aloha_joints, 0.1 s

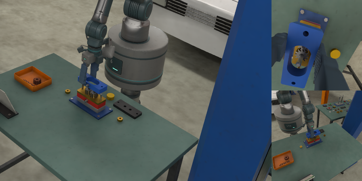R joints -25 27 124 0 28 -77, 434 189 135, 1 1 -100, -98 -21 -2, 56. Torso joints 244. Base. Camera 1369 1477 1170, -57 -60 -56, -77 62 12
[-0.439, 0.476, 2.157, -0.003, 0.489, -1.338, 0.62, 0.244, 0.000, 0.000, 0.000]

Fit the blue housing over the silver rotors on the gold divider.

[-0.439, 0.487, 2.159, -0.002, 0.475, -1.340, 0.51, 0.244, 0.000, 0.000, 0.000]
